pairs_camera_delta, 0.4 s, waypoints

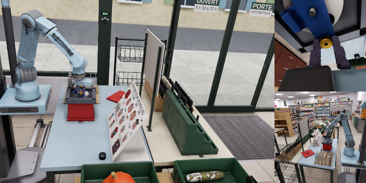R -352 5 1445, -9 91 42, 100 10 1, 22. Base. Camera 1625, 9 -90 -42

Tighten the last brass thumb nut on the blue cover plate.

position x=+0 y=-2 z=+4 rotation rx=-1.6 ry=+16.3 rz=+7.5 grip=-22 | base forward=+0 left=+0 turn_left=+0.0
